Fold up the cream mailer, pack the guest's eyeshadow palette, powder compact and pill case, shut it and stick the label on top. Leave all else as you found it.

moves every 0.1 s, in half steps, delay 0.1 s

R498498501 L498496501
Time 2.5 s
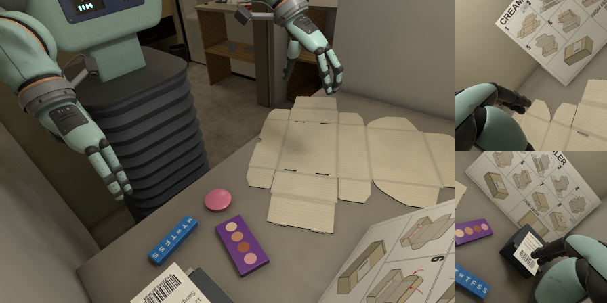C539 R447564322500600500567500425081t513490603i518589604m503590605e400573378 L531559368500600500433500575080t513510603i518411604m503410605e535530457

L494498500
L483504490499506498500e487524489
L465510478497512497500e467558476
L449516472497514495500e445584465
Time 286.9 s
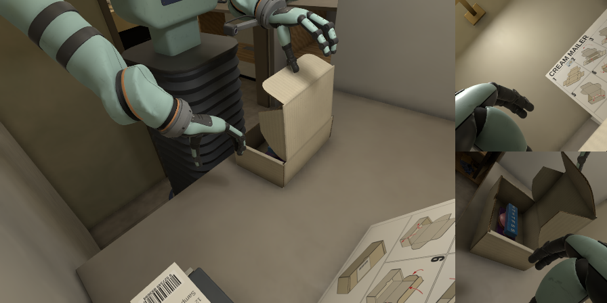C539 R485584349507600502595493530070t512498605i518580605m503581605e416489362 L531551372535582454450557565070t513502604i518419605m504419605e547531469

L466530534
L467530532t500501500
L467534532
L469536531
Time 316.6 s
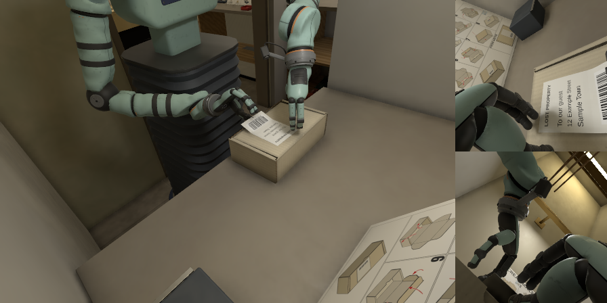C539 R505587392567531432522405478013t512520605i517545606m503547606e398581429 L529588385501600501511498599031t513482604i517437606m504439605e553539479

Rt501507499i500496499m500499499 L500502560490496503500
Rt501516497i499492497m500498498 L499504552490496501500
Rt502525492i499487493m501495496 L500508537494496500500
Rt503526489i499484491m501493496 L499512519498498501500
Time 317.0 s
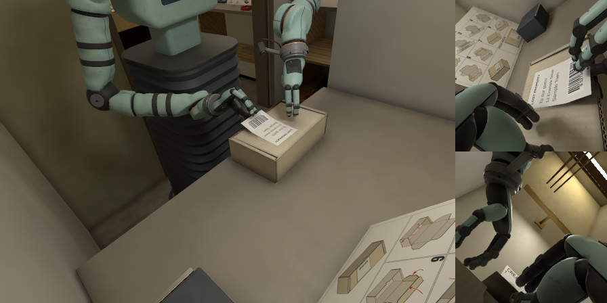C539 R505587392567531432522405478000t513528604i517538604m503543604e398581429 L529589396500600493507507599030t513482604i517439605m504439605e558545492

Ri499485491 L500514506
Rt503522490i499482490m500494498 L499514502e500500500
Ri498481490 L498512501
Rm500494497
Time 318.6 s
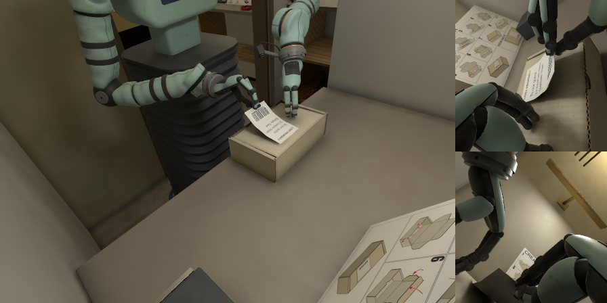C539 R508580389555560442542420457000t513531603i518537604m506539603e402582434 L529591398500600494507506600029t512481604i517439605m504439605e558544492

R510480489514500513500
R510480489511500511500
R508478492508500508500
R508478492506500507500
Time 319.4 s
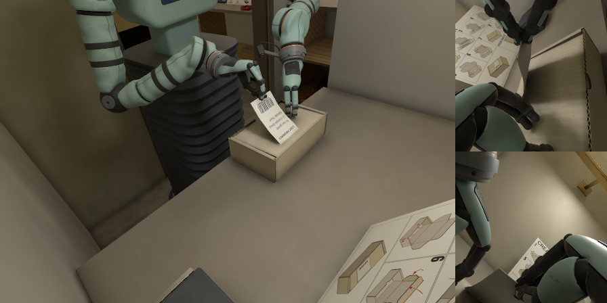C539 R512572386547574451551432448000t513531603i518537604m505539604e410582425 L529591398500600494507506600029t513481605i517439605m504439605e558544492

R503478495495500495500
R503484495497500495500 Lt503503500
R501490498
R500496500t504524489m500492495
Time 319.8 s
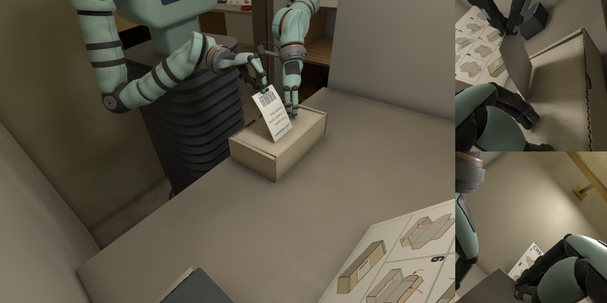C539 R512568385549571450549429449000t513531603i518537604m505539604e411582424 L529591398500600494507506600030t513481604i517439605m504439605e558544492

hold
Lt502503501
R498498501
Rm502494496
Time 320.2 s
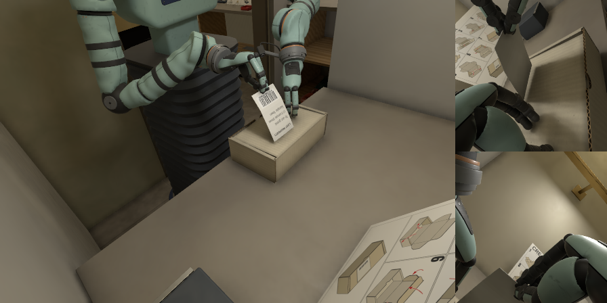C539 R512568385550571450549429449000t513530603i517537604m502538603e411582424 L529591398500600494507506600030t513482604i517439605m504439605e558544492

R498498501
Lt502504501
R498496501
hold
hold
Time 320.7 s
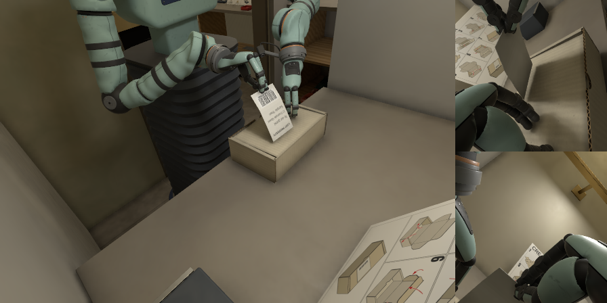C539 R512568385550571450549429449000t513530603i517537604m502538603e410582424 L529591398500600494507506600030t513482604i517439605m504439605e558544492

R508498490500498500500 Lt502504502
R515496479501496498500
R517496477501494498500
R513498480502494499500
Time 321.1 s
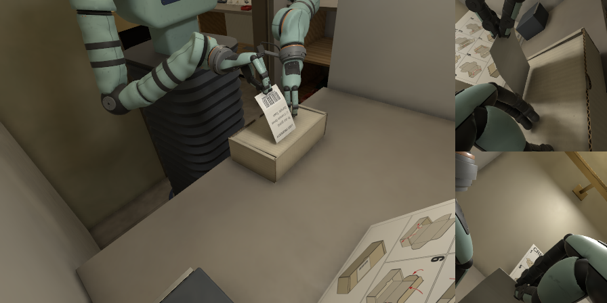C539 R515568382552570451550429450000t513530603i517537604m502538603e412581419 L529591398500600494507506600030t513482605i517439605m504439605e558544492

R507502488
R501506498499500498500e498502509
R493510506494500493500t504524489m502493495e487506528
R487514512489500490500 Lt503504500
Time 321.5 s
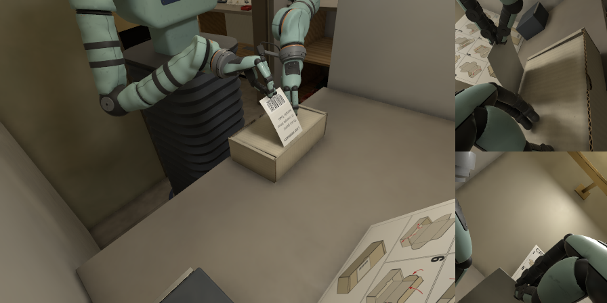C539 R515569381554569451549427452000t513530603i517537604m503538603e411581420 L529591397500600494507506600030t513482605i517439605m504439605e558544492

R484518517489500489500
R482518517488500487500
R484520517486500485500 Lt502504500
R485522514486500485500e479502551
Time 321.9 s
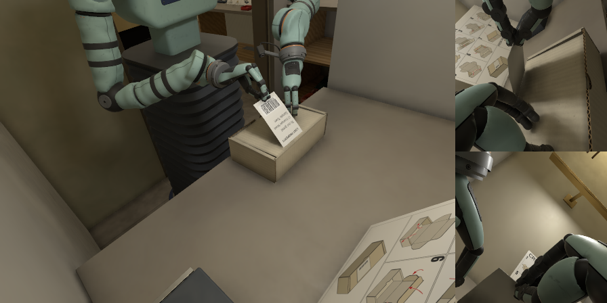C539 R512574384560558445541419459000t513530603i517537604m503538603e405583431 L529591397500600494507506600030t513482604i517439605m504439605e558544492

R485522514486500487500e479498530
R485524514486500487500e478496510
R487526512486500487500e481496497
R489526511488500487500
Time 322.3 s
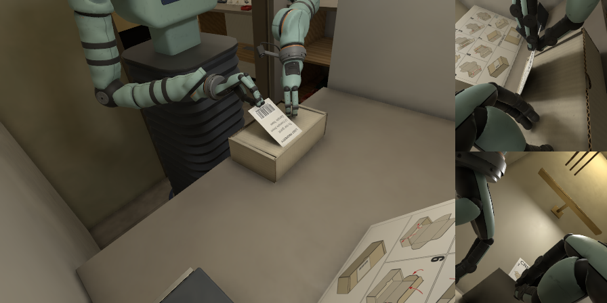C539 R509579387565546439533411468000t513530603i517537604m503538603e400582435 L529591398500600494507506600030t513482604i517439605m504439605e558544492

R490526509488500487500
R492526508489500489500
R494526508491500488500 Lt502504502
R493524506491498490500
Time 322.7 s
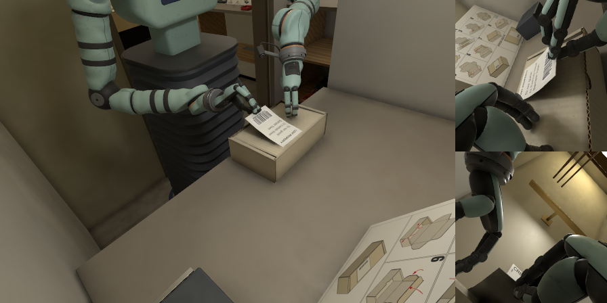C539 R507585389569534436524406476000t513530603i517537604m503538603e399581429 L529591398500600494507506600030t513482604i517439605m504439605e558544492

R495514503495498495500
R498502501498500499500
hold
hold
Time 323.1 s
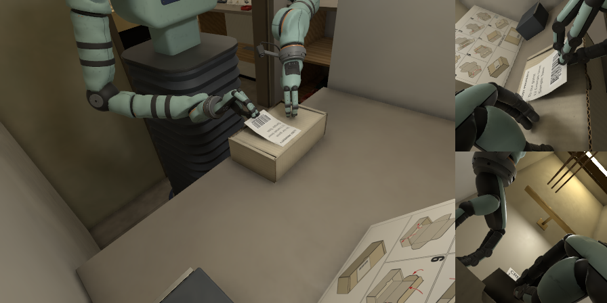C539 R507587389570531435522405479000t513530603i517537604m503538603e399581428 L529591398500600494507506600030t513482605i517439605m504439605e558544492

hold
Lt503505500
R502498499
hold
hold
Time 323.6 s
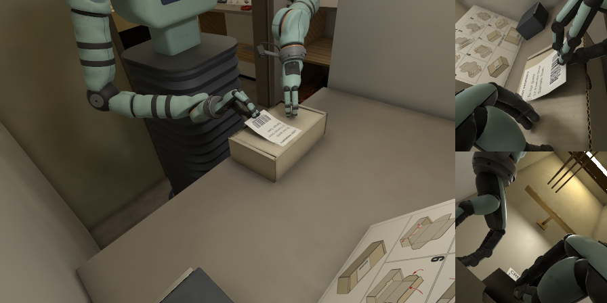C539 R507587389570531435522405479000t513530603i517537604m503538603e399581428 L529591397500600494507506600030t513482604i517439605m504439605e558544492

hold
L498496501
L499482496498500501500
L496476478498504501500t500501501
L492482461498508501500t498497500
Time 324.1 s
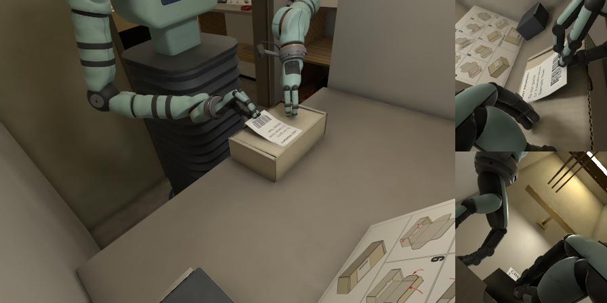C539 R507587389570531436522405478000t513530603i517537604m503538603e399581428 L529590396500600493507507600034t515486605i517439605m504439605e558543490

L491490451498510501500
L490496447498510499500t498497499
Rm501492495 L492500455498508499500
L494504469498506501500
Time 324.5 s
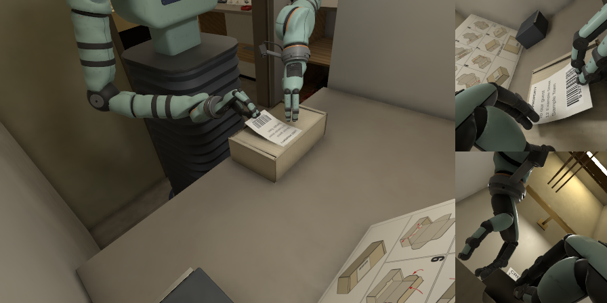C539 R507587389570531435522405478000t513530603i517537604m503538603e399581428 L527588385499600493515507599031t513483605i517439605m504439605e553540480

L496508485498504501500
L499512496
L501514502
L499514504
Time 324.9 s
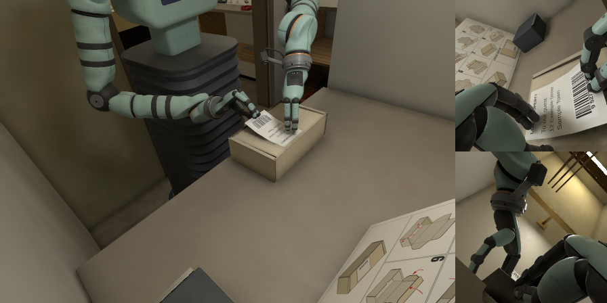C539 R507587389570531435522405478000t513530603i517537604m504538603e399581428 L527591381498600492517508598030t513482604i517439605m504439605e550541478

hold
L501512502
hold
Lt501502501
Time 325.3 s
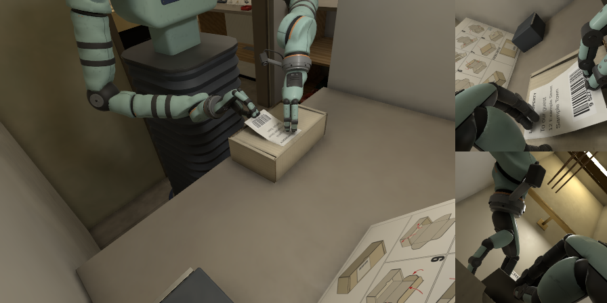C539 R507587389570531435522405479000t513530603i517537604m504538603e399581428 L526591382499600492517508598029t512481604i517439605m504439605e550541478

Rt502518493i498487493m501494496
Rt501506498i499496498m500498499 Lt501502502
Rt500499500i500501500m500501500
Rt500499500 Lt502502502
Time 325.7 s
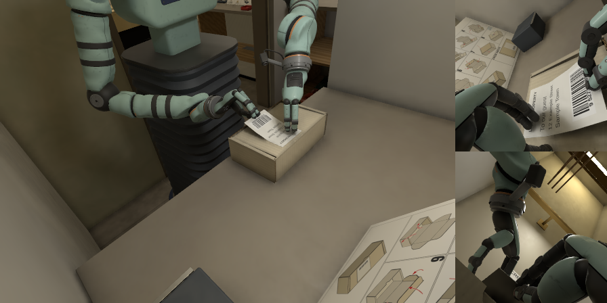C539 R507587389570531435522405479000t513530603i517538604m503538603e399581428 L526591382499600493517508598029t512481604i517439605m504439605e550540478

Rt500498500i500501501m500502500
Rt500498500i500502501m500503500 Lt502503501
Rt500494500i500507501m500508501
Rt500491501i500512501m500511502
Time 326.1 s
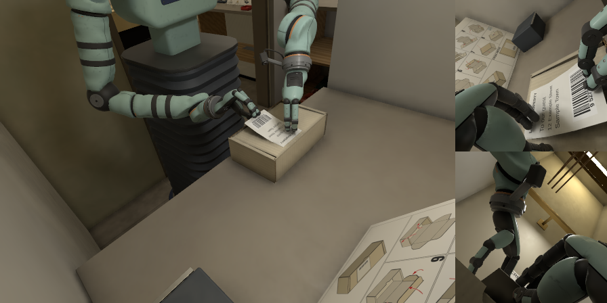C539 R507587389570531435522405479001t513527603i517540605m503541603e399581428 L526591382499600493517507598029t512481605i517439605m504439605e550540478

Rt500491501i500513501m500510502
Rt500493501i500507499m500507501 Lt502504500
Ri500506499
hold
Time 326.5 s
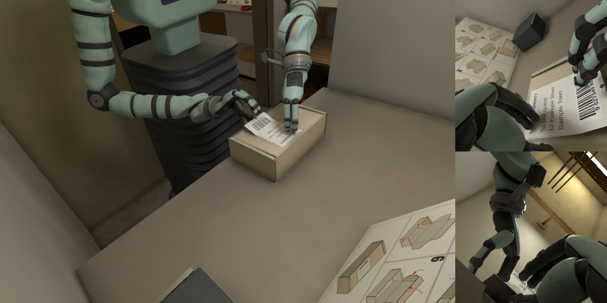C539 R507587389570531435522405479021t513518605i517551605m503552605e399581428 L527591382499600493517507598029t512481605i517439605m504439605e550540478

hold
R495498505
R490498509t500501500 Lt502504501
R489498511
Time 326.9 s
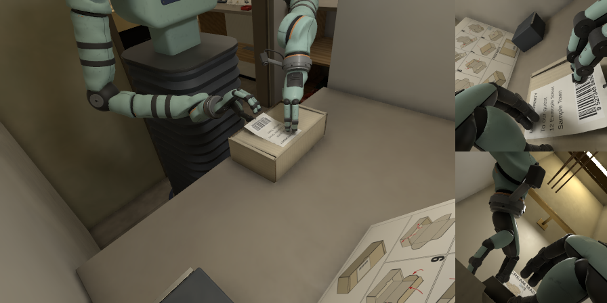C539 R506587390570531435522405479023t513517605i517554605m503553605e398581428 L527591382499600493517507598030t513482604i517439605m504439605e550540478

R485498514t500502499
R487496514
R489496511t500502500
R489498511
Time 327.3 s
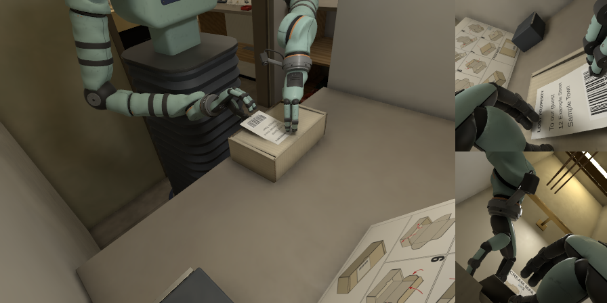C539 R504586393570531436522405479021t513519604i517554605m503553605e395580430 L527591382499600493517507598030t513482604i517439605m504439605e550540478

R489498511t500501500
R493498506t500501500 Lt501504501
Rt500501500
R500498500 Lt501505501
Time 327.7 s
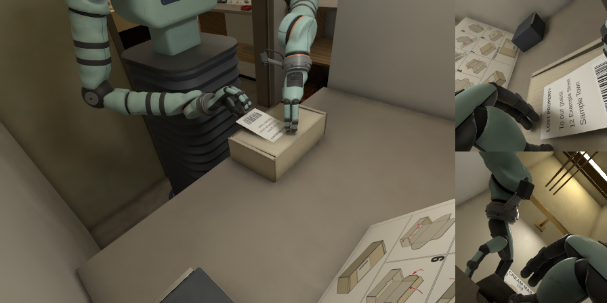C539 R502587395570531435522405479020t513520604i517554605m503553605e394580431 L527591382499600493517507598030t513482604i517439605m504439605e550540478

hold
Ri500498500m500498500 L501510502
R501498498i500496500m500496500 L501498502
R503498497 L500484508
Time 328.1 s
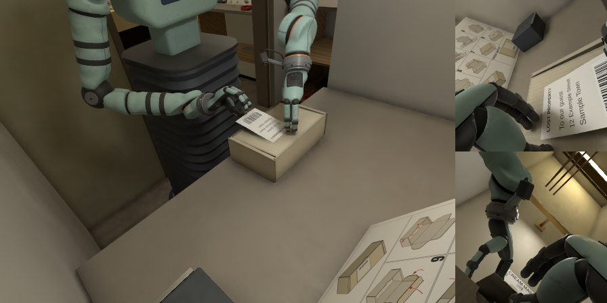C539 R502587394570531435522405479019t513521604i517553605m503552605e394580431 L527591382499600493517507598030t513482604i517439605m504439605e550540478

Ri500496500m500496500 L504482530500494500500
Ri500496500m500496500 L506488554502488499500t499498500
Ri500496500m500496500 L507494566502486499500t499497499
Ri500496500m500496500 L509498564502486499500t499496499
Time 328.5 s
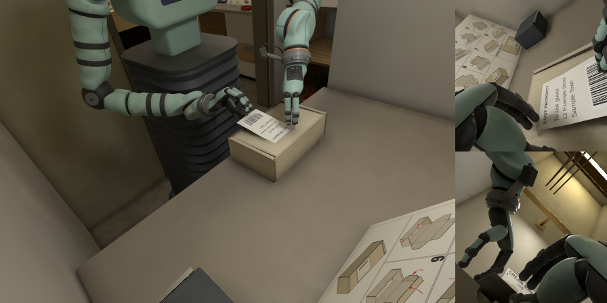C539 R502587394570531436522405478014t513521604i517548605m503547605e394580431 L528589389499600493511507599033t513485605i517439605m504439605e556542486

Ri500495500m500496500 L506504544502490499500
Ri500495500m500496500 L502512522502494501500
Rt500505499i500499499m501500500 L500516508
Rt501514497i500494497m501498499 L499516502
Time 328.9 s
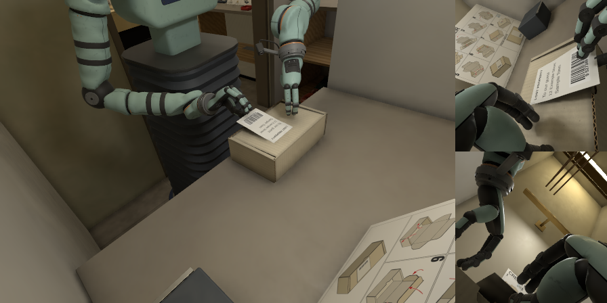C539 R502587394570531435522405479009t513521604i517543606m503543605e394580431 L529591397500600494504506600030t513482604i517439605m504439605e558544491

Rt502524492i499489493m501496496 L499510502
Rt503526489i499486492m500493495
Rt502520491
Rt502519491i500485492m500493497
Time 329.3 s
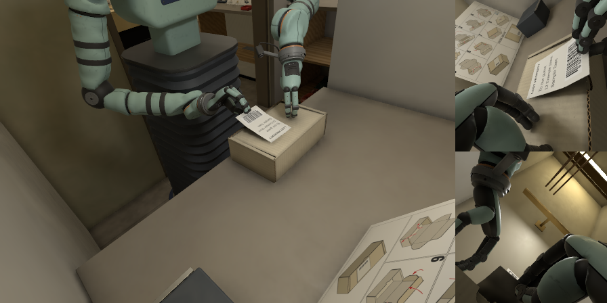C539 R502587394570531435522405479000t513533602i516540603m504541603e394580431 L529592398499600495504505600029t512481604i517439605m504439605e557544491

R500496500502500501500t502519491 Lt501501501
R503488497511500510500t502520491i499484492
R506480492517502518500i498484492m502493497 Lt501501501
R508474492520502521500t502521490e506504554
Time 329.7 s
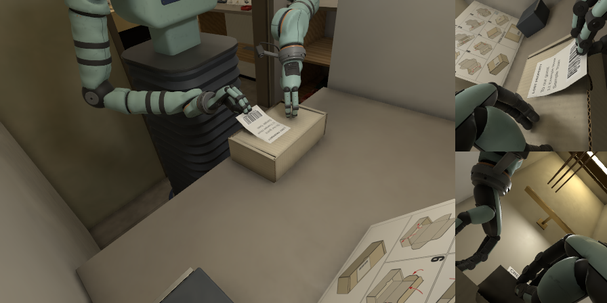C539 R503586394568538437527408473000t513533602i517540604m503540603e394580436 L529592397499600495504505600029t512481604i517439605m504439605e557544491

R508472492522500521500e512504546
R510470489522500521500e515504519 Lt501502501
R511472489520500521500e519506485
R513474488518498520500e520506459
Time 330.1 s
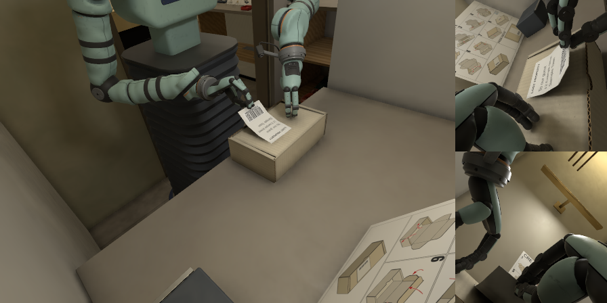C539 R504580392560558445541418459000t514532602i518539604m507540604e397581440 L529591398499600495504505600029t513481604i517439605m504439605e557544491

R513476488517498516500 Lt501503501
R511476489514500513500
R510476491509500510500
R511474493506500507500
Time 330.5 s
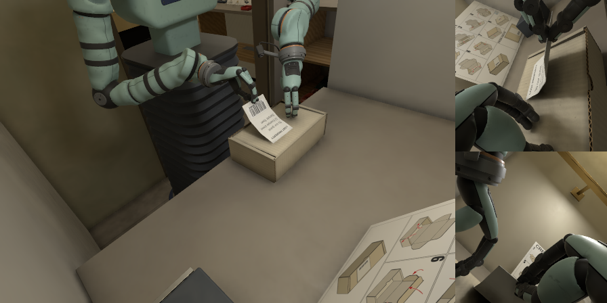C539 R507576389553570452550429451000t514532602i518539604m507540604e402582430 L529591397499600495504505600030t513482605i517439605m504439605e557544491

R508472492503500503500
R506474492 Lt501503500
R507476494498500499500
R510476491497500497500e515502496
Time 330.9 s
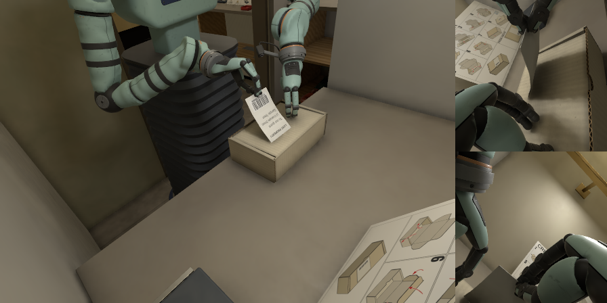C539 R509570388551572454552431449000t514532602i518539604m506540604e406582425 L529591397499600495504505600029t513482605i517439605m504439605e557544491

R511478489497500497500
R516484483t503521490i498484491m498492496
R521490480
R513494486
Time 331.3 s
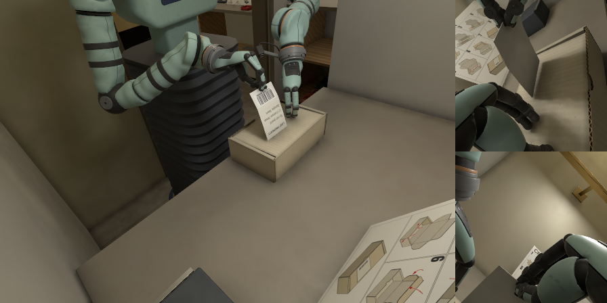C539 R512567384553571453551429451000t514532602i518539604m505540604e410582422 L529592397499600495504505600030t513482604i517439605m504439605e557544491

Rm500494496
hold
R501498502 Lt500503501
R502498499
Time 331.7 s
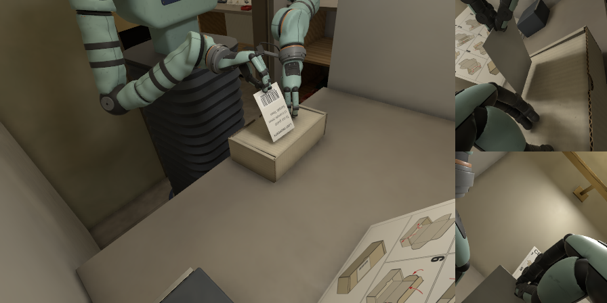C539 R513567383553571453551429451000t514532602i517539604m502540604e411582421 L529592397499600495504505600030t513482604i517439605m504439605e557544491

R511498493502498499500i498483490m502495497
R517498485501494498500
R515500486501494498500
R510502491e500492477
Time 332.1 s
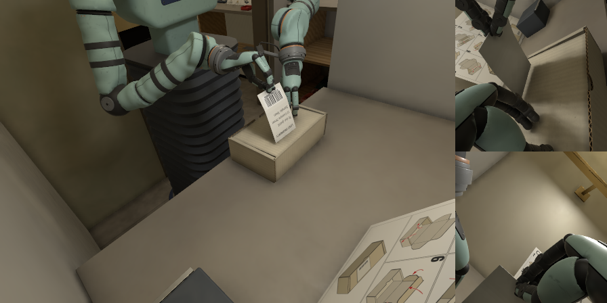C539 R516567381555570455551429452000t514532602i517539604m505540604e412581417 L529591397499600495504505600030t513482604i517439605m504439605e557544491

R502508499499498498500e491494484
R494512510497498497500e483498498
R487514514495500495500
R484516517494500491500
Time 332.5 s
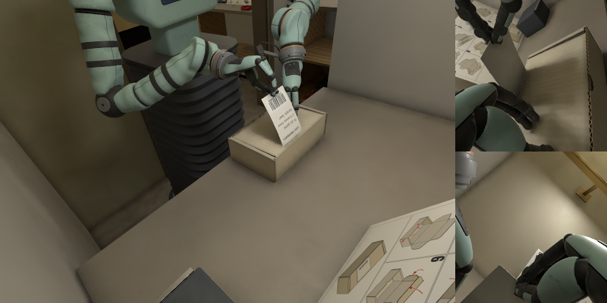C539 R516569381556569454550427453000t514532602i517539604m505540604e409580417 L529591397499600495504505600030t513482605i517439605m504439605e557544491

R484518517492500492500
R484520517492500492500
R485522514491500490500
R485522514491500490500
